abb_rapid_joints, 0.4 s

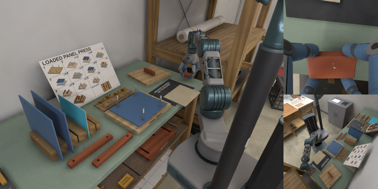R joints 47 -8 45 57 0 78 -13, 562 -428 49, -1 1 -100, 90 -44 -1, 62, tips 0 -40 156, 40 0 157, 0 40 157, -41 0 157. Torso joints 545. Base. Camera -192 619 666, 65 -54 -54, -63 -78 2
MoveAbsJ [46.5,-8.2,44.9,57.5,0.3,78.4,-12.8], vmax, fine, tool0;
g_MoveTo 61.6;
Set_thumb [0.0,-40.3,156.3];
Set_index [40.5,0.0,156.5];
Set_middle [0.0,40.4,156.8];
Set_ring [-40.6,0.0,157.1];
Set_torso [544.8];
Set_base [0.0,0.0,0.0];

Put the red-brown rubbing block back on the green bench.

MoveAbsJ [46.7,-8.2,44.8,57.7,-0.3,77.7,-12.7], vmax, fine, tool0;
g_MoveTo 46.9;
Set_thumb [0.0,-17.7,148.1];
Set_index [5.5,-3.0,141.5];
Set_middle [0.0,5.6,141.2];
Set_ring [-4.6,-3.0,141.0];
